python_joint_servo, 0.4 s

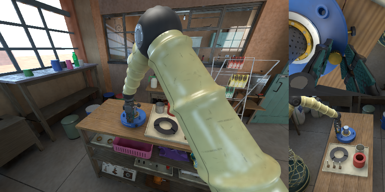R joints 140 -14 12 92 3 -45 122, 776 12 917, 0 -1 -100, -96 27 0, 28. Torso joints 554. Camera 142 -13 1434, 89 -12 -44, -13 -99 0
arm.servo_j([2.437, -0.250, 0.208, 1.614, 0.058, -0.789, 2.128])
arm.gripper.move(0.028)
torso.move(0.554)

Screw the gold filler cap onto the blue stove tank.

arm.servo_j([2.438, -0.248, 0.208, 1.616, 0.061, -0.782, 2.125])
arm.gripper.move(0.040)
